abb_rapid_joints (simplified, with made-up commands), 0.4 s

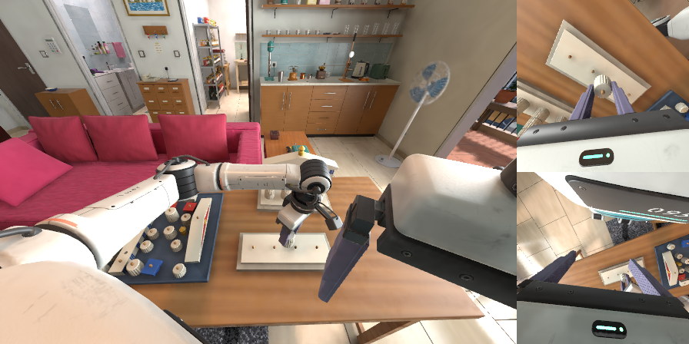R joints 115 23 -71 121 -54 101 -74, 248 -60 373, 0 0 -100, 1 100 0, 128. L joints 70 23 -77 95 -113 102 -40, 459 106 104, 3 13 -99, -95 31 1, 41. Torso joints 390. Base. Camera 146 41 592, 69 38 -61, 48 -88 0
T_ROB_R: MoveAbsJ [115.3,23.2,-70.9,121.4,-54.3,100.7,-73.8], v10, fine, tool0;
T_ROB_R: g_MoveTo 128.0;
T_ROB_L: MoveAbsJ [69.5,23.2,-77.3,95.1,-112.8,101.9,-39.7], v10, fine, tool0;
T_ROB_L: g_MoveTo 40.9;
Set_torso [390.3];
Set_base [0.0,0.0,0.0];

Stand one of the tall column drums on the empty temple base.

T_ROB_R: MoveAbsJ [115.3,23.2,-70.8,121.3,-54.2,100.7,-73.9], v10, fine, tool0;
T_ROB_L: MoveAbsJ [72.4,7.0,-79.1,74.0,-114.0,98.1,-44.0], v300, fine, tool0;
T_ROB_L: g_MoveTo 28.0;
